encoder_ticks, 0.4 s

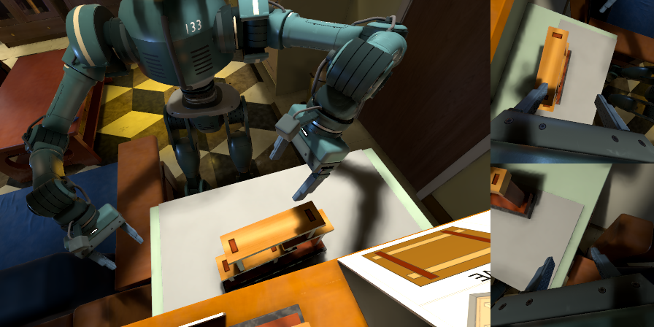R joints 47 39 -44 96 -120 80 -5, 545 -176 141, 32 31 -90, 71 -71 1, 70. L joints 93 56 -73 96 -74 90 -32, 488 230 339, 11 -37 -92, -96 -27 0, 89. Torso joints 438. Base. Camera 710 155 705, -57 -1 -82, 8 99 -7
2586,2488,1542,3141,688,2962,1986,70,3108,2689,1218,3140,1208,3070,1689,89,438,0,0,2048

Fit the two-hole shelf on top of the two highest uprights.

done
